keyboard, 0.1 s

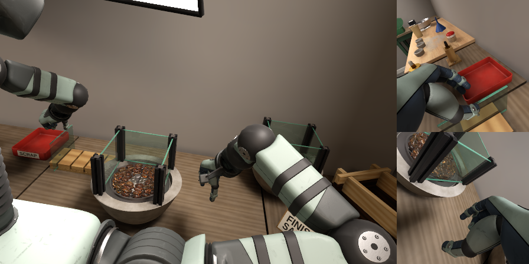R 78 472 570, 1 100 0, -40 0 92, 30, tips 13 10 105, 12 69 105, 5 36 62, -8 34 55. L -420 491 854, 6 87 49, 99 0 -11, 27, tips 13 -19 104, 20 -58 105, 6 -59 105, -9 -34 56. Base. Camera 1490, 5 47 88, 99 -11 0

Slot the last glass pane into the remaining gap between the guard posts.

L> f4 x1 thumb 0 -1 0 index 0 1 0 middle 0 2 0
